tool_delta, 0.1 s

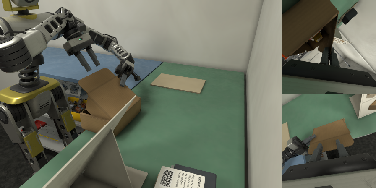R -194 267 811, 51 85 -17, -48 11 -87, 44. L -86 379 868, -8 27 -96, 52 -81 -27, 7. Base. Camera 511, 0 44 90, 100 0 0

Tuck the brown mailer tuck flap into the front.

R482467523492504491500 L501500500499500500493 B500500500
